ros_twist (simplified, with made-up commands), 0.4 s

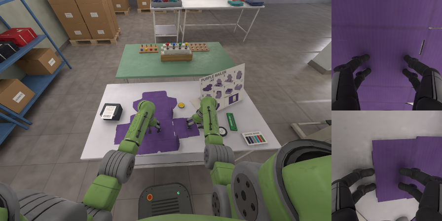R 509 -267 2, 0 17 -99, 0 99 17, 48, tips 18 -32 130, 18 32 130, -18 32 131, -18 -32 130. L 512 43 17, 2 -1 -100, 0 100 -1, 77, tips 19 46 147, 18 -47 147, -18 -46 146, -18 47 146. Base. Head -7 53. Camera 101 -10 774, 60 -7 -80, -12 -99 0

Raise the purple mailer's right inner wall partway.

right_twist: {linear: {x: 0.000, y: 0.020, z: 0.019}, angular: {x: 0.04, y: 0.00, z: 0.00}}
right_gripper: {position: 0.048}
right_thumb: {thumb_x: 0.000, thumb_y: 0.000, thumb_z: 0.000}
right_index: {index_x: 0.000, index_y: 0.000, index_z: 0.000}
right_middle: {middle_x: 0.000, middle_y: 0.000, middle_z: 0.000}
right_ring: {ring_x: 0.000, ring_y: 0.000, ring_z: 0.000}
left_twist: {linear: {x: 0.000, y: -0.001, z: 0.000}, angular: {x: 0.00, y: 0.00, z: 0.00}}
left_gripper: {position: 0.061}
left_thumb: {thumb_x: 0.000, thumb_y: 0.000, thumb_z: 0.000}
left_index: {index_x: 0.000, index_y: 0.002, index_z: -0.001}
left_middle: {middle_x: 0.000, middle_y: 0.000, middle_z: 0.000}
left_ring: {ring_x: 0.000, ring_y: -0.003, ring_z: 0.000}
cmd_vel: {linear: {x: 0.000, y: -0.001}, angular: {z: -0.002}}
head: {pan: 0.00, tilt: 0.00}
